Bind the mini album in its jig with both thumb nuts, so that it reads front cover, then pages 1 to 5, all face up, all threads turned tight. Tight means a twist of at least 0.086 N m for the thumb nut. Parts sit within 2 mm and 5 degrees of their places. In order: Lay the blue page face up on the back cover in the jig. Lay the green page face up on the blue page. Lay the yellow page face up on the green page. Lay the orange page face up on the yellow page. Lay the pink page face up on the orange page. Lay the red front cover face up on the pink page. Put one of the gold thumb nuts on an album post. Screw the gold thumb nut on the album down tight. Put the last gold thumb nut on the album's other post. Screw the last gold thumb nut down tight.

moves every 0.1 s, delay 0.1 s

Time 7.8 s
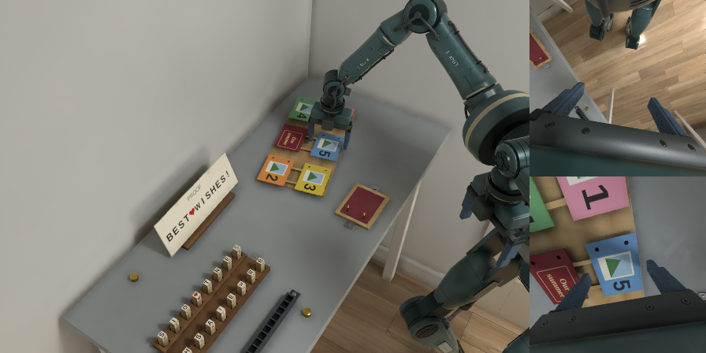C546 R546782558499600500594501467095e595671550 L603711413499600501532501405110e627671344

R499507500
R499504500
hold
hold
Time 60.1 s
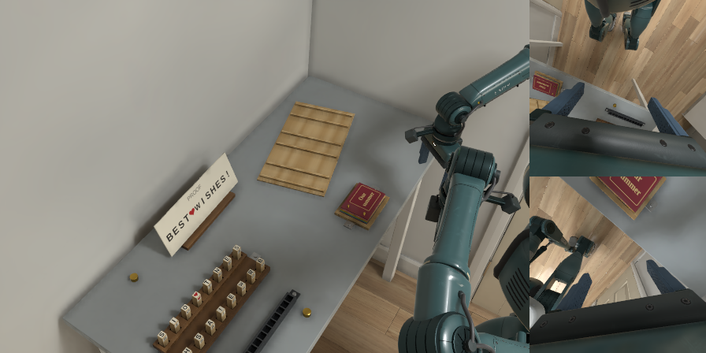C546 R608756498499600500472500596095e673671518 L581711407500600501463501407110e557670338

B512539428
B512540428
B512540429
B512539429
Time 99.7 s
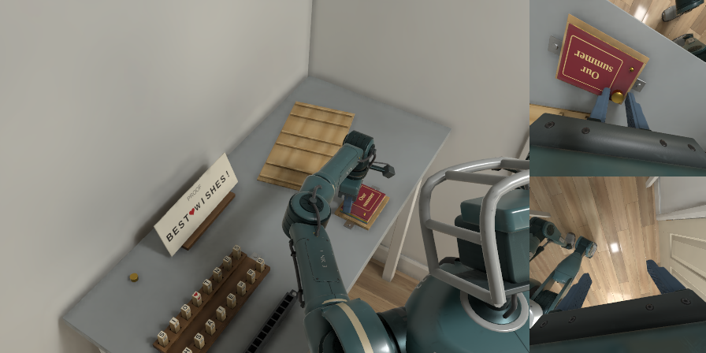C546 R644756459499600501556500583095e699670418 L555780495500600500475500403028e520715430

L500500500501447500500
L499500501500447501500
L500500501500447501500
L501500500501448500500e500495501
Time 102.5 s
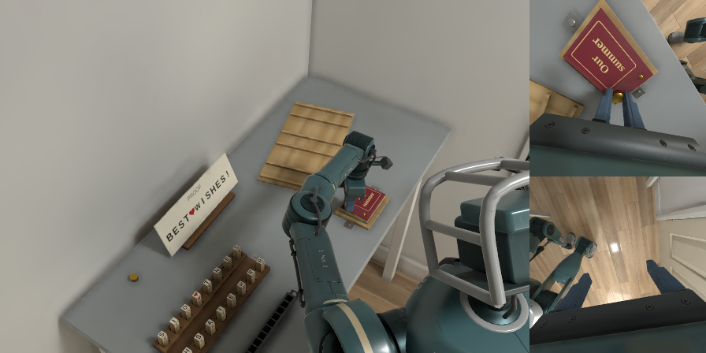C546 R644756459499600501556500583095e699671417 L555780495500600500492500400019e520715430

L500501499499554500500
L500501499499554500500
L500500500499541500500
L500500500500521500500
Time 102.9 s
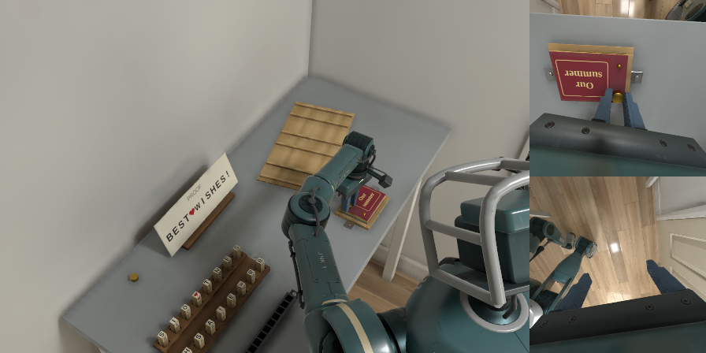C546 R644756459499600501556500583095e699671417 L555781495500600500424500435019e520715430

hold
hold
L500500500500500500510
L500500500500500500509
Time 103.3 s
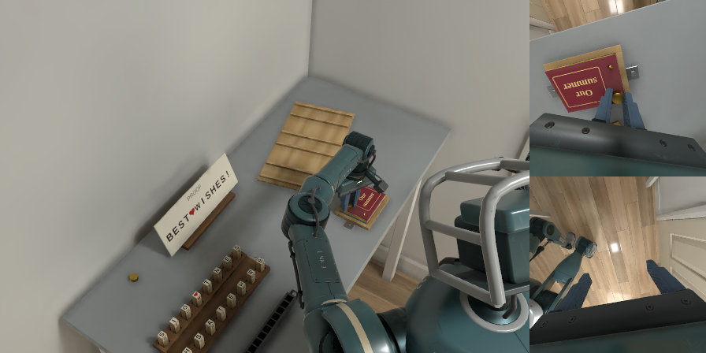C546 R644756459499600501556500583095e699671417 L555781495500600500414500450019e520716430

hold
hold
L500498500
L498486499
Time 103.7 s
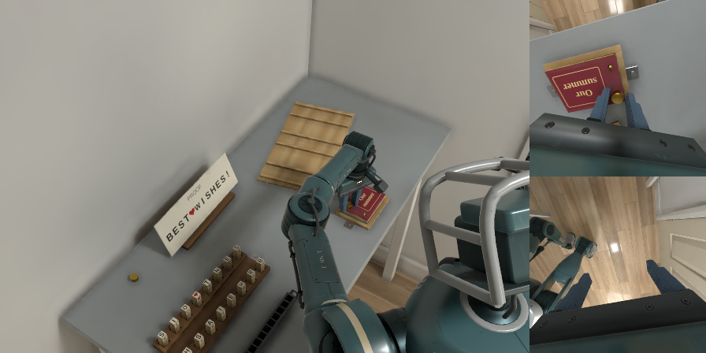C546 R644756459499600501556500583095e699671417 L555781495500600500414500450028e520716430

L493473498500500500514
L478474493500499500500
L463484486499497500500
L450492482499495500500e451487482
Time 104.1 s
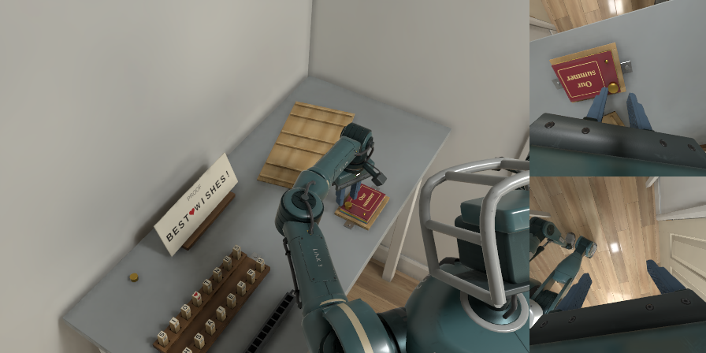C546 R644756459499600501556500583095e699671417 L551772494500600500414500449038e514711429

L445495480500494500500
L443497478500493500500
L443498478499492500500
L443498479499492500500
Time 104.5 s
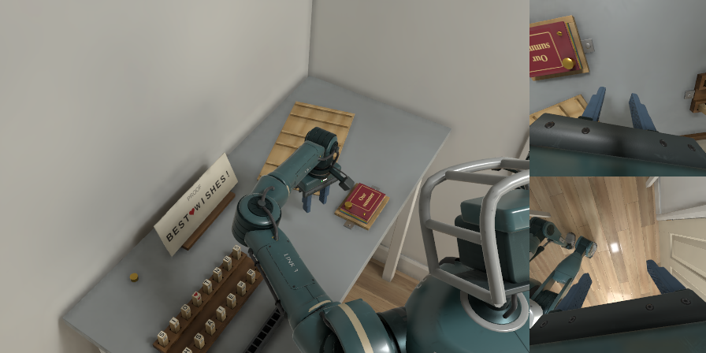C546 R644756459499600501556500583095e699671418 L528769485500600501418500442042e493706420

L443498479500493500500
L442497479500493500500
L442497479499493500500
L443497479499493500500
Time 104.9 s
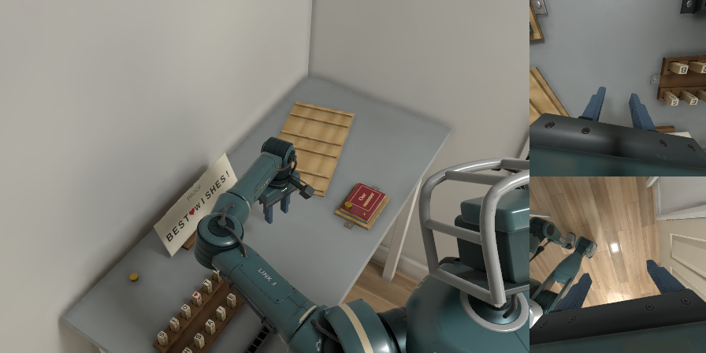C546 R644756459499600501556500583095e699671418 L503768476500600501426501433042e476706407

L443498479500493500500
L443497479500492501500e481496471
L443497479500492501500
L444497479500493500500
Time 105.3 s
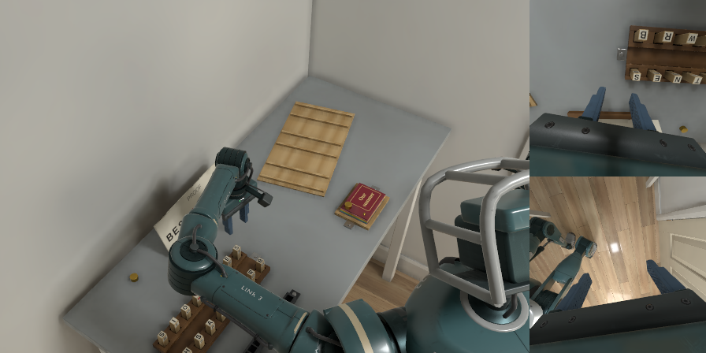C546 R644756459499600501556500583095e699670418 L478767467500600500433500425042e466706394

L443498479499493500500
L442497479499493500500
L443497479500493500500
L443497479500492501500
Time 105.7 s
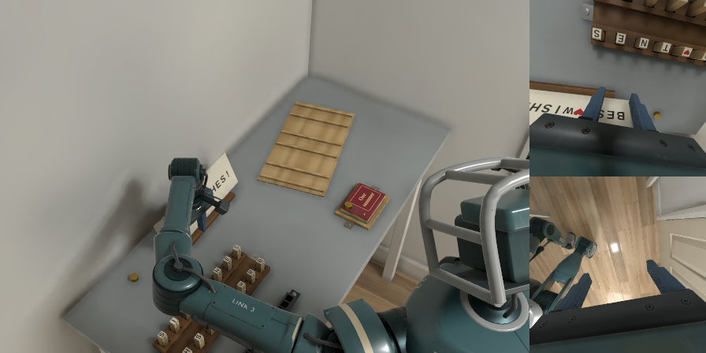C546 R644756459499600501556500583095e699670418 L454766458501600500442500419042e461706384

L444498479500492501500
L447498480500493501500
L452500482500493500500
L464508487500493500500
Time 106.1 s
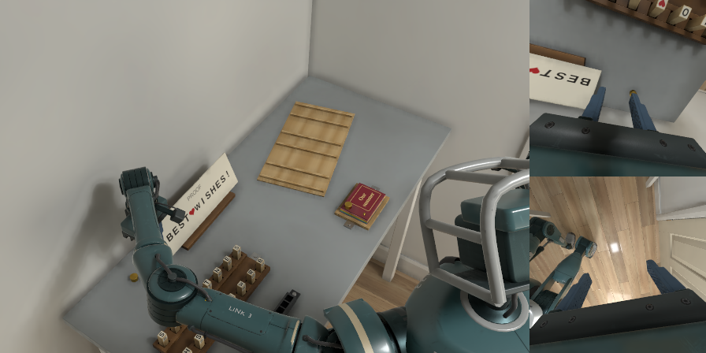C546 R644756459499600501556500583095e699670418 L430765449500600500451500413042e460708381

L477518492500493501500
L489526497500495501500
L496531499500497501500
L500531501
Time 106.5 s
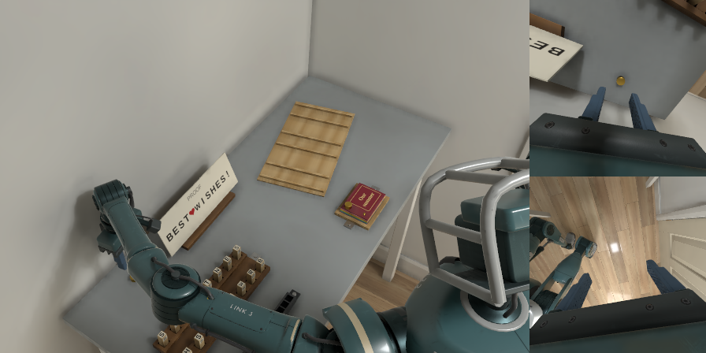C546 R644756459499600501556500583095e699670418 L418772445500600500460500408042e461711383

L501528501
L500517500500500500500
hold
L500500500
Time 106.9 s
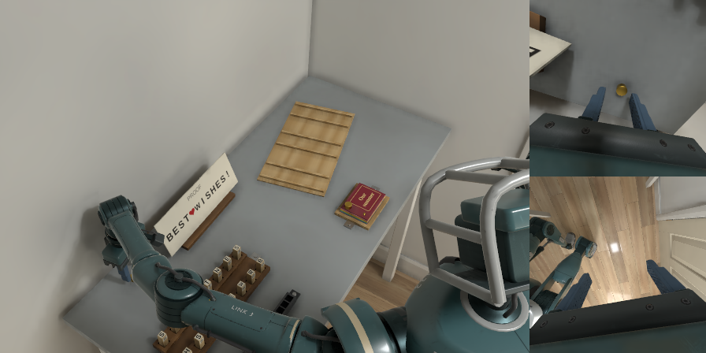C546 R644756459499600501556500583095e699670418 L418783445500600500461500408042e462716385

hold
hold
L501502497500501499500
L502504494
L502506495500502500500
